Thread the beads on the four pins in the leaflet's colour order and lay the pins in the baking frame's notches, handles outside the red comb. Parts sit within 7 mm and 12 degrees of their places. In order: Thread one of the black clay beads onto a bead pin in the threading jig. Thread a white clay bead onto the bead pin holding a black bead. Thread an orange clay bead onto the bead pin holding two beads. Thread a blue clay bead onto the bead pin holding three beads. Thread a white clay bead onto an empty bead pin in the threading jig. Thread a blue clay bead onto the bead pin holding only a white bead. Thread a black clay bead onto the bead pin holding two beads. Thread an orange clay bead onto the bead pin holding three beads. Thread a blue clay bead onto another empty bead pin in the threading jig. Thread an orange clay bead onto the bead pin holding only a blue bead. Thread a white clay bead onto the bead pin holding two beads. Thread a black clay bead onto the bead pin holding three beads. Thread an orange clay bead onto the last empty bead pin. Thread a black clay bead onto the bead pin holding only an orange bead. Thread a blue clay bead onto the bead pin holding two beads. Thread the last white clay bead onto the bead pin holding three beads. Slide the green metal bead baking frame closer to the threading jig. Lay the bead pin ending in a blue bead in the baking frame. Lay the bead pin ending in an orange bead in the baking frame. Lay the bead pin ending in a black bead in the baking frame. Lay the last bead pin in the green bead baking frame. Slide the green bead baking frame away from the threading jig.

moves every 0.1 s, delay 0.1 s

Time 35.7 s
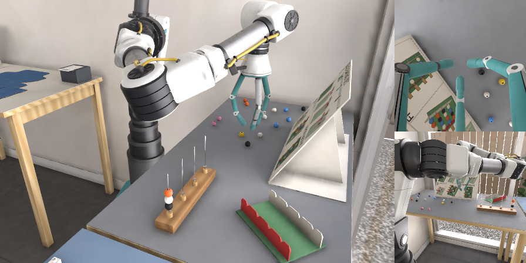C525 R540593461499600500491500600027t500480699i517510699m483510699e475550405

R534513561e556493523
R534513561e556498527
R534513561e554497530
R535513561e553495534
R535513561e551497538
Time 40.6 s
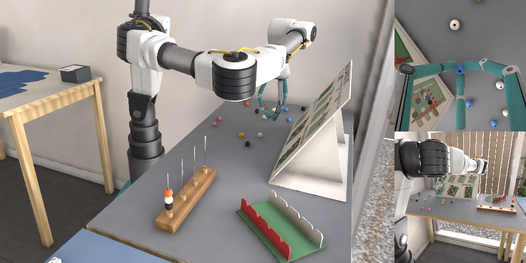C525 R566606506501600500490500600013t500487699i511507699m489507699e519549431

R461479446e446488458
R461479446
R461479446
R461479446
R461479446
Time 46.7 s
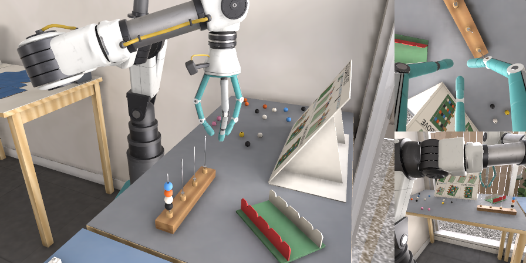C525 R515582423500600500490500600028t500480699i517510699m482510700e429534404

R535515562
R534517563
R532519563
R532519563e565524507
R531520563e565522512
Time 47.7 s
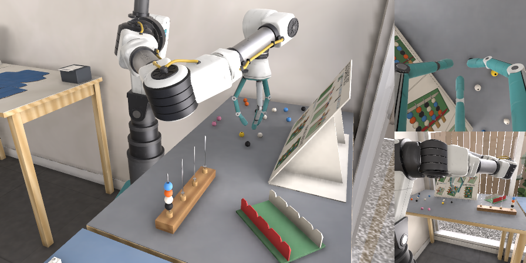C525 R543599474500600500490500600028t500480699i517510699m482510700e486551409

R528522558e550501528
R525524550500501499500e542506527
R517524536e527510520
R509520521
R504513510
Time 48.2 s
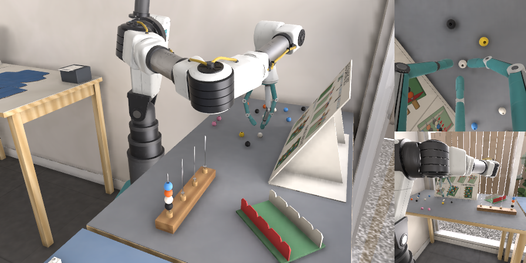C525 R554609494500600499491501600028t500480699i517510699m482510700e507552421

R500506504
hold
hold
hold
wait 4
R499499501
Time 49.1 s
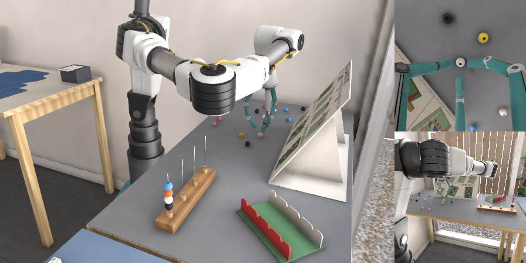C525 R555611496500600500491500600028t500480699i517510699m482510700e508554422

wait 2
R499503501
R499507501500500501500
R499513501
R499517501
R499517501
R499514501
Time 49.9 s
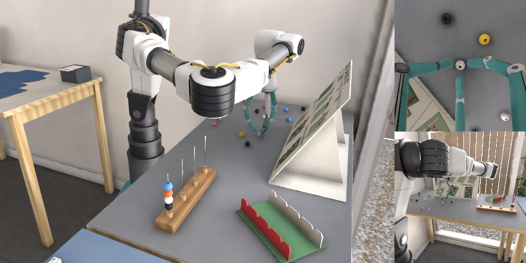C525 R554615496499600500491500600028t500480699i517510699m482510700e508556422

hold
R499503501
hold
hold
hold
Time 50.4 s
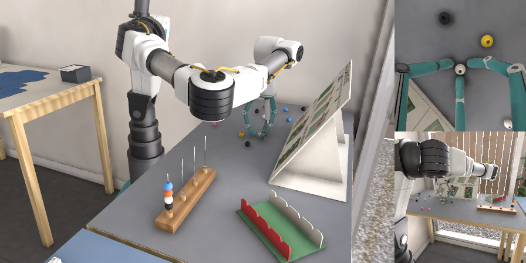C525 R554619496499600500491500600028t500480699i517510699m482510700e507558422

Rt500502500i499499500m503499500
Rt500504500i497498500m505498500
Rt500504500
Rt500504500i497498500m504497500
Rt500504500i497498500m504497500
Rt500504500i497498500m504497500
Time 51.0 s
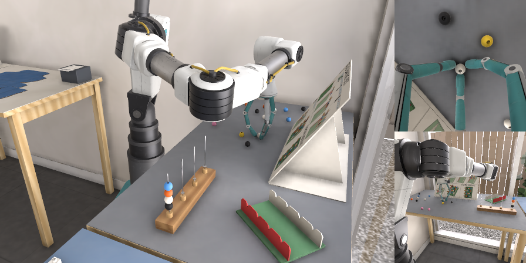C525 R554619496500600500491500600017t500485699i514508699m488507700e507558422

Rt500499500i496498500m500500499
Rt500503499i496498499m505497498
Rt500508497i491495496m511494495
Rm511494496
hold
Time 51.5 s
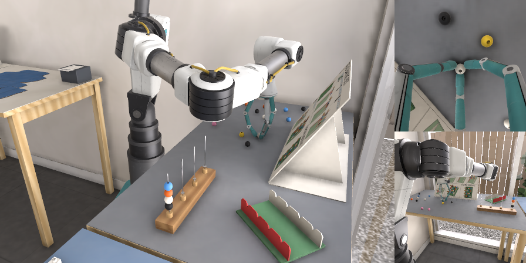C525 R554619496500600500491500600014t500487699i512507699m489506699e507558422

R499497501
R499494501
R499487500
R497479496
R490471485
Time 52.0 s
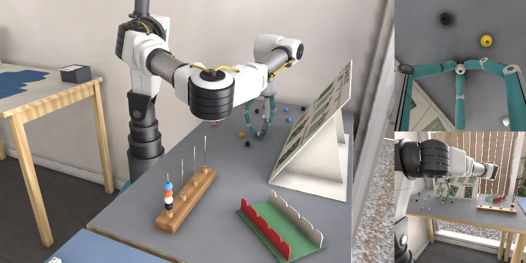C525 R554617495499600500491500600014t500487699i512507699m489506699e507557422

R483466471t500507498i491496497m511493496
R475467458
R470470448i490495497
R467474444t500508498m512493496
R466475442i490495496
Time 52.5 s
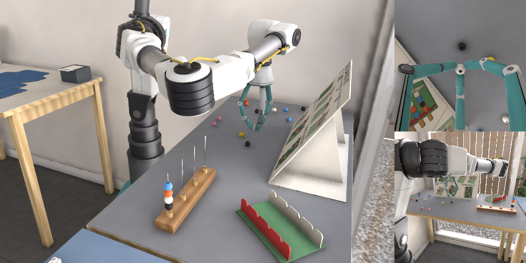C525 R546605480500600500491500600013t500487699i512507699m489506699e495551413

R466476442t500508497m513492495
R466476442i489495496
R466476442
R466476442
R466475442t500509498i489494496
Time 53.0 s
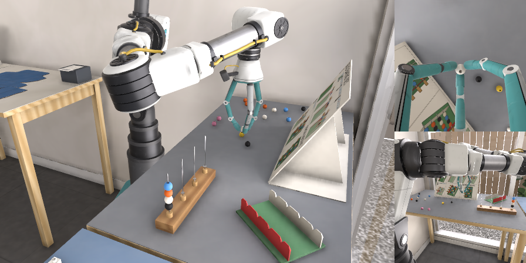C525 R532595455500600501491499600013t500487698i512507699m489506699e467545403

R466476442t500509497i488494495m514491494
R465476442
R464477443
R462478444e440489508
R459481445e442491511
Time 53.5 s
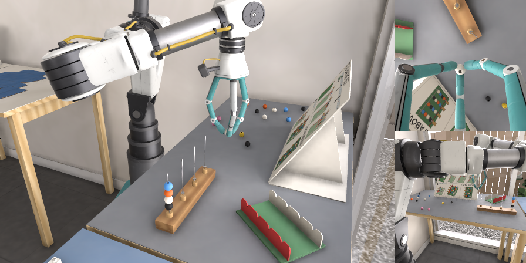C525 R518586431500600501491499600013t500488698i511507698m489506699e440539402

R456484447e442493514
R453487449e443492517
R453490453e445485520
R455493459499499500500e448476523
R464495469e459473521
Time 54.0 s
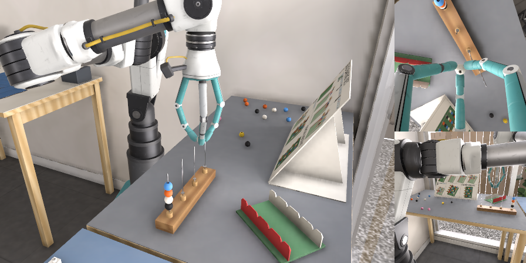C525 R500580409500600501491499600013t500488698i511507698m489506699e416534408

R474496479e471475517
R486497489e483483511
Re493492505
hold
hold
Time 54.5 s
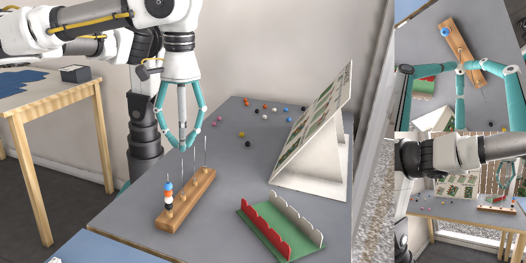C525 R491580401500600500490500600013t500488698i511507698m489506699e405526415

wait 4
R500498502
hold
hold
hold
R499505501
R499511501
R498517501m515492494
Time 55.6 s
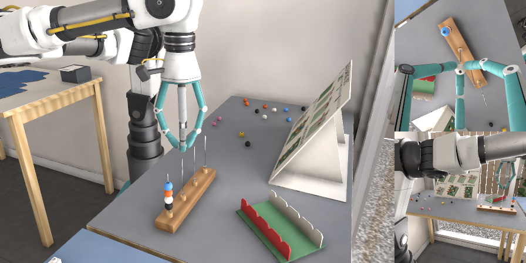C525 R491581401500600500490500600013t500488698i511507698m489506699e405526415

R498519501
R499520501
R499522501
R499530501
R499538501e497504501
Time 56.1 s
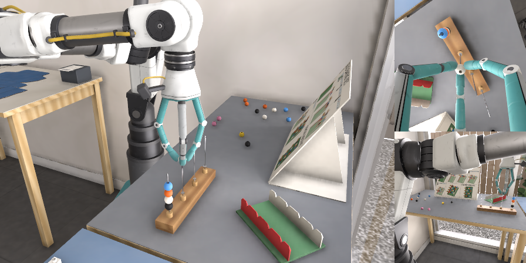C525 R491589401500600500490500600013t500488698i511507698m489507699e404525415

R499543502e498505500
R499542501
R499534501500500499500
R499524501
R499513502
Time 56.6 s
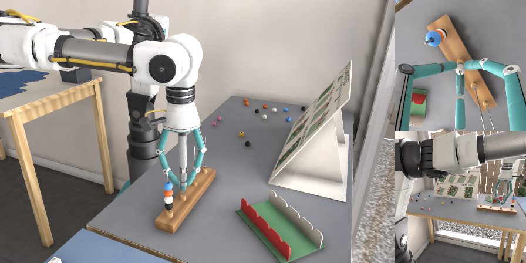C525 R491606401500600500490500600013t500488698i511507698m489507699e403526415

hold
hold
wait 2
R500498501t500504499i494497498m508495497
R500496501t500501500i500500501m500500501
R500490501t500499500i501500500m499500500
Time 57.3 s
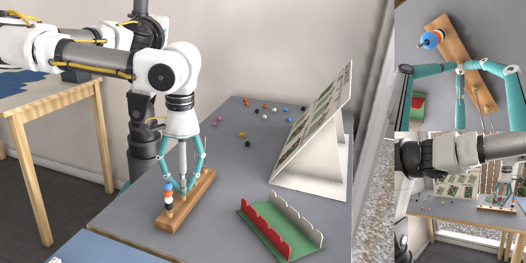C525 R491609401500600500490500600013t500487698i512507699m489507699e403526416

R499482501t500498500i501501500m499501500
R499467501t500498500i501501499m499501499
R499453501t500498500i502501500m498501500e501500500
R501441504t500497500i503502500m497502500e504501498
R505437509t500497500m496502500e511502494
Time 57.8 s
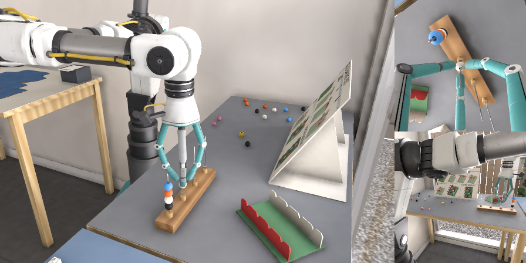C525 R491600401500600500490500600019t500484699i514508699m486508700e402526416

R515447522500501500500t500497500i502501500
R527463538500502501500
R536480549500502501500t500498501
R540491555500502501500i501500501
R541497558501502500500
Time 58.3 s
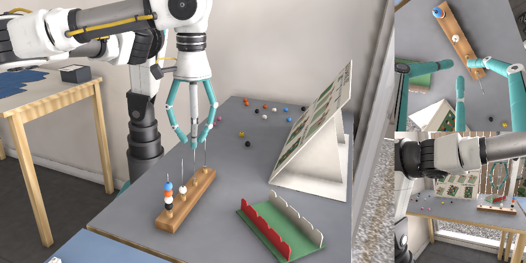C525 R499581411500600500492500600027t500480699i517510699m483510700e412527411

R541499559501502500500
R542500559501502500500
R543501559500502500500
R542503558500502499500
R542505558500502499500e578528499
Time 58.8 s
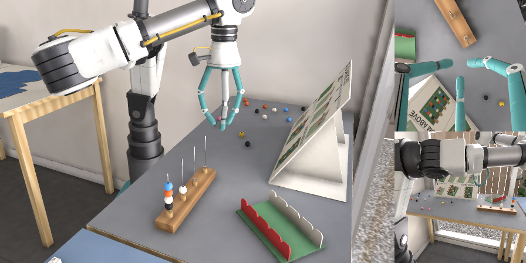C525 R516580434500600500495500600028t500479700i518510700m483510700e440537402

R541507558500503500500e576521505
R541509559e573510510
R541511558500502500500e566500513
R541513558500502499500e559491515
R541514557500502499500e556488518
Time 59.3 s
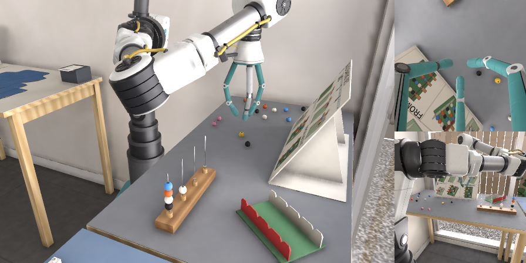C525 R534584458499600500498500600028t500479700i518510700m483510700e474546405

R541515557501502499500e554486521
R540516556501502499500e553490525
R540516556501502499500
R540516556500502499500
R541516557500502499500
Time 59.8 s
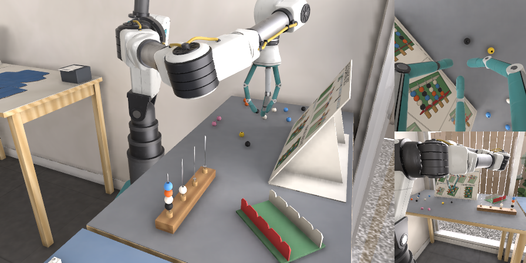C525 R552591481499600500501500600028t500479700i518510700m482510700e499541415

R540516557500502500500
R540516557500503499500
R540516557
R540516556500502499500
R540516556501502499500
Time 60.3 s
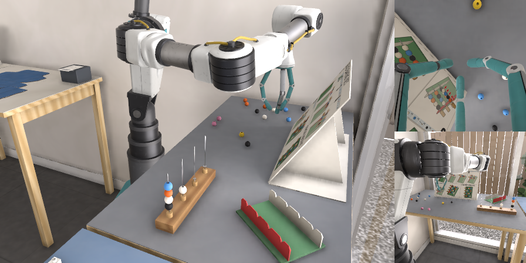C525 R569598505499600500505500600028t500479700i518510700m482510700e522543433

R540517556501502499500
R537519552500502499500
R532521545500502499500
R522521532
R513519519
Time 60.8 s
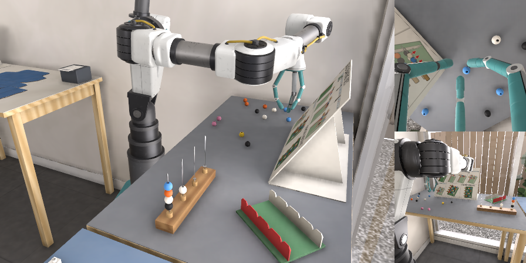C525 R586606526499600500507500600028t500479700i518510700m482510700e536546454

R505512509500501499500
hold
R500501502
hold
hold
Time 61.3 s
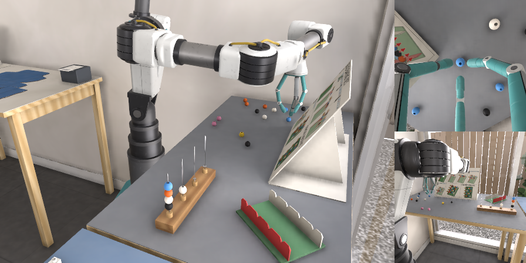C525 R589611531499600500509500600028t500479700i518510700m482510700e538549459

hold
hold
hold
R498499501
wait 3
R499503501
R499507501
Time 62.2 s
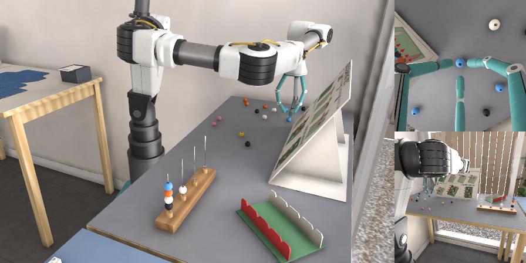C525 R589612531500600500509500600028t500479700i518510700m482510700e538549459

R499513500500500499500
R499516500
R499516501
R499513501
R499508501
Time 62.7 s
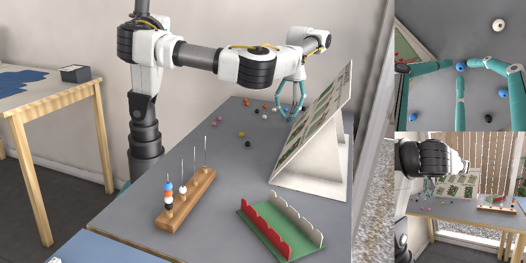C525 R589617531500600500509500600028t500479700i518510700m482510700e538551458

hold
hold
hold
hold
Rt500506500i495497500m505497500
hold
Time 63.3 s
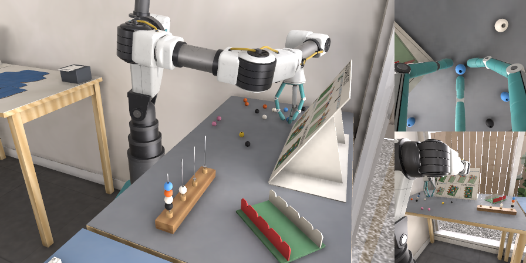C525 R589619531500600500509500600028t500480700i518510700m483510700e538552458

Rt500506500i495497500m505497500
Rt500506500i495497500m505497500
Rt500506500i495497500m505497500
Rt500504498i495497498m505497498
Rt500507496i490494495m510494495
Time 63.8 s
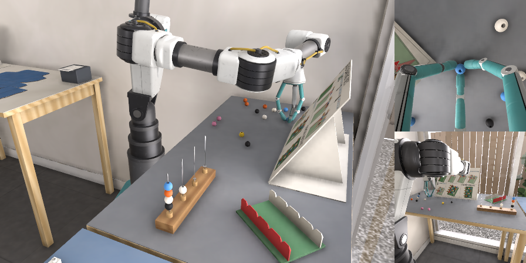C525 R589619531500600500509500600015t500487701i512507701m488507701e538552458

Rt500511495i485491493m515491493
R499498501m514491494
R499496501
R499491501
R498484499
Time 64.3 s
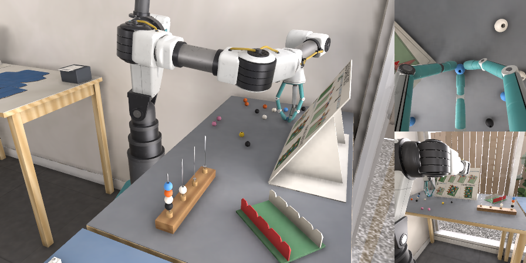C525 R589619531500600500509500600013t500487699i511507700m489507699e538552458

R492476492500499500500
R483470480
R473470466500498500500
R465474455
R461478449500498501500
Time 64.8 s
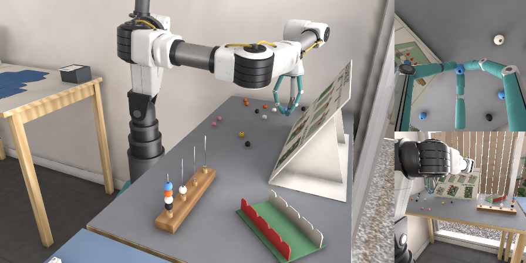C525 R583609523501600500507500600013t500487699i511507700m489507699e535548451

R458481447500498501500e462492448
R457482446500498501500
R457483446500498501500
R458483446499498501500
R458483447499497501500
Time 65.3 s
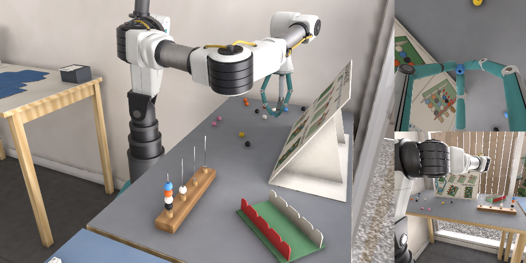C525 R566601501501600501504499600013t500487699i511507699m489507699e518545430

R458482447
R457482447500498501500
R457482446500498501500
R457483446499498501500i487491494m513490494
R458483446499497501500
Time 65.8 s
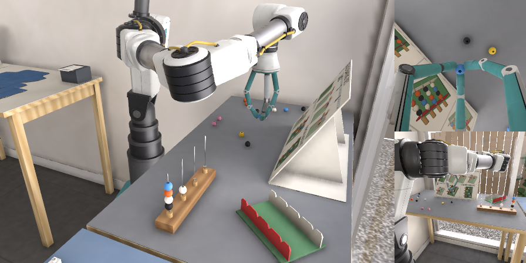C525 R549594477501600501501499600013t500487699i511507699m489507699e495543413

R458483446
R457482446500498501500
R457482446500498501500
R457482447
R458483446499498501500
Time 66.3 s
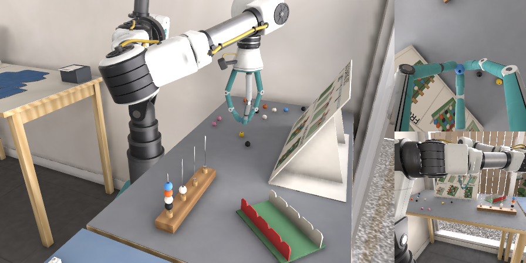C525 R531588454500600501498499600013t500487699i511506699m489506699e466541403

R458484446499498500500
R457485446499497500500
R457486446
R457488445499498501500i488490494e437498510
R457491445499498501500e442500513
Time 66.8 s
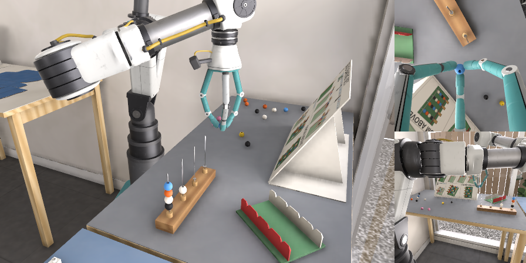C525 R514582431500600501495499600013t500487699i511506699m489506699e437538403

R457493445500498501500e444500515
R457495447500498500500e445490519
R459496450499498500500e449480521
R466497458e459474520
R475497469e471473517
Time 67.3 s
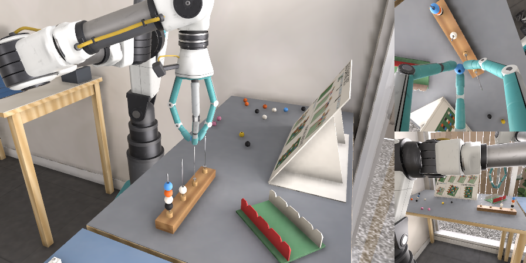C525 R496580409500600501492499600013t500487699i511506699m489506699e413535409

R485498481499499500500e481479512
R492498491
hold
R499498500499500500500
hold
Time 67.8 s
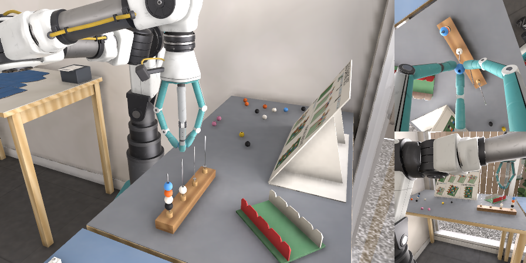C525 R491580402500600501491499600013t500487699i511506699m489506699e405528414

hold
R499504501
R499510501
R499515501
R499517501
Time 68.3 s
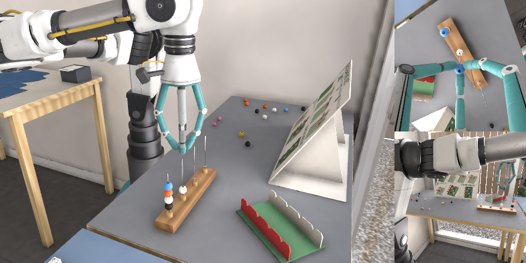C525 R491582401500600500491500600013t500487699i511506699m489506699e405528414

R499517501
R499518501
R499524501
R499531501i488491495m512490494
R499536502e497504501
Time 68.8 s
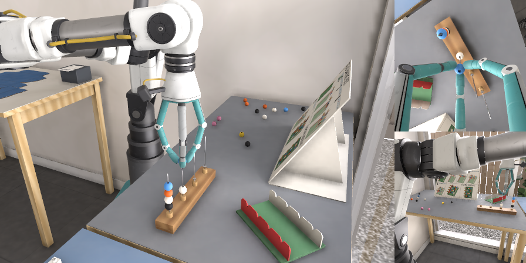C525 R491591401499600500491500600013t500487699i511506699m489506699e404527415

R499535502
R499528502
R499520501
R499511501
hold
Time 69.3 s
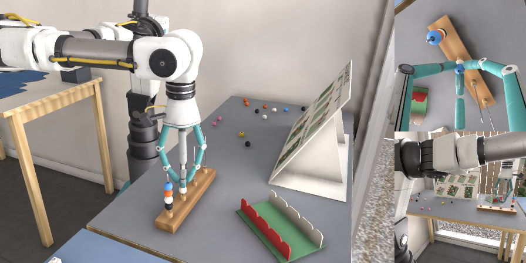C525 R491603401499600500491500600013t500487699i511506699m489506699e403528415

hold
hold
hold
R500497501t500506499i494496498m506495498
R500495501t500501500i500500501m500500501
R500490501t500499500i501500500m499500500
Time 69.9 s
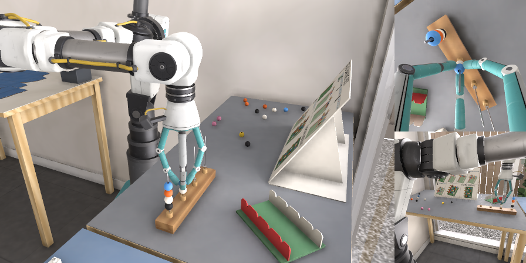C525 R491604401500600500491500600014t500486700i512506699m489506699e403528415

R499482501t500499499i501501499m499501499
R499467501t500498499i502501499m499501499
R500453503t500498500i502501500m498501500e503501498
R506444509t500495500i504502500m496502500
R515444519t500496500i503502500m496502500e520498490
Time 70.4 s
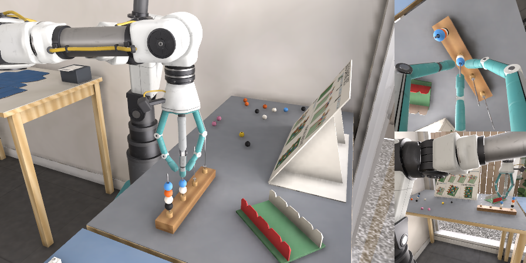C525 R491593401500600500491500600020t500483699i514508699m486508699e403528415

R527459532t500498500i503502500m497502500e530494486
R538477544e541501481
R544491552e551512477
R546498555501500500500
R545503557
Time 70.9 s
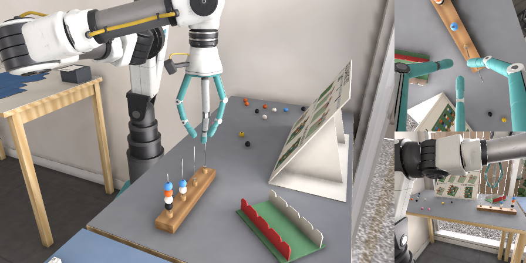C525 R505580416500600500491500600028t500480699i518510699m483510699e417528409

R543506558
R541511559
R539515559
R535520560
R532523560e561525502
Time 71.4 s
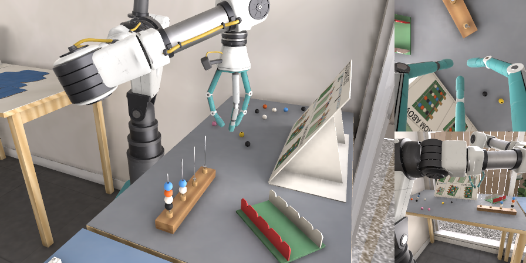C525 R523585440499600500491500600028t500480699i518510699m483510699e446540402

R529528560
R527530560
R525532560
R524533559e551522515
R522535554e545520516
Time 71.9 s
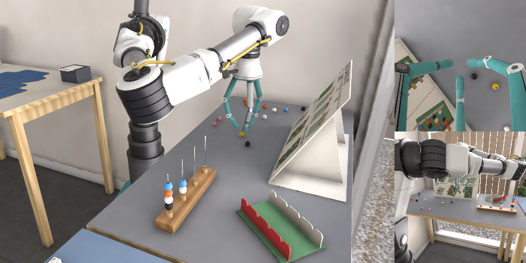C525 R535597464499600500491500600028t500480699i518510699m483510699e473551405

R518535546
R512531533
R507524520
R502514509
hold
